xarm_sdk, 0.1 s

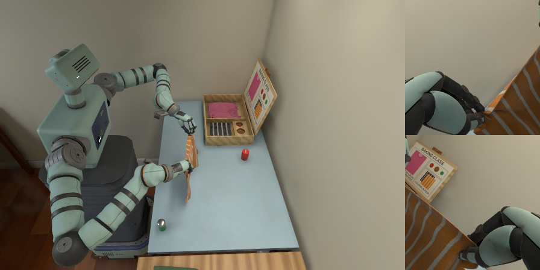R 481 -194 282, 30 38 -88, 86 29 42, 0, tips 13 35 105, 19 42 105, 4 39 106. L 485 22 283, 29 -39 -87, -85 32 -43, 0, tips 13 -36 103, 19 -47 105, 3 -46 104. Base. Camera 512 -771 1042, 3 72 -70, 100 -2 2
right.set_servo_cartesian([480.5, -194.3, 282.1, 154.4, -13.7, 115.2])
right.set_gripper_position(0)
right.move_thumb(12.7, 35.2, 104.9)
right.move_index(18.6, 41.8, 105.4)
right.move_middle(4.5, 39.1, 105.8)
left.set_servo_cartesian([484.7, 22.2, 282.8, -154.0, -13.7, -117.4])
left.set_gripper_position(0)
left.move_thumb(12.5, -36.5, 102.9)
left.move_index(18.6, -46.6, 105.1)
left.move_middle(3.2, -45.8, 103.7)
base.move(0.0, 0.0, 0.0)

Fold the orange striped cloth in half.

right.set_servo_cartesian([480.2, -194.3, 282.5, 154.6, -13.5, 115.6])
right.move_thumb(14.6, 53.8, 96.7)
right.move_index(16.2, 29.3, 99.9)
right.move_middle(4.0, 32.7, 101.5)
left.set_servo_cartesian([483.9, 22.6, 281.3, -154.1, -13.6, -117.4])
left.move_thumb(14.7, -48.1, 97.9)
left.move_index(17.2, -37.7, 101.7)
left.move_middle(3.4, -43.2, 102.5)
